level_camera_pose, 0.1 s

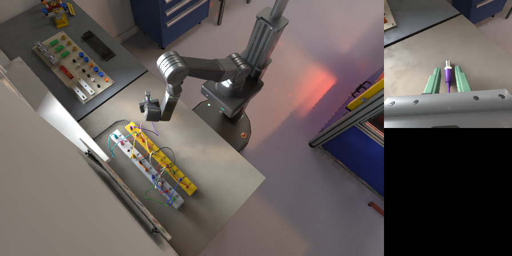R -207 1266 722, -23 64 73, 95 0 31, 28. Base. Camera 1302, 4 92 40, 100 -5 0
R448816431477564573595500531028 B500500500

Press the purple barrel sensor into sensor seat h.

R448820431477564573595500531028
